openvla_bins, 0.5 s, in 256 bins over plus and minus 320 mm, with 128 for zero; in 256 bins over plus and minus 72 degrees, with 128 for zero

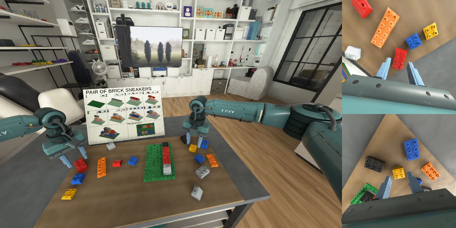R 112 142 562, 0 87 50, 89 22 -40, 44. L -392 192 477, 0 86 51, -65 39 -66, 44. Base. Camera 463, 0 -86 -50

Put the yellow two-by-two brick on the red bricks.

128 138 135 129 128 129 9 128 128 128 128 128 128 103 128 128 128
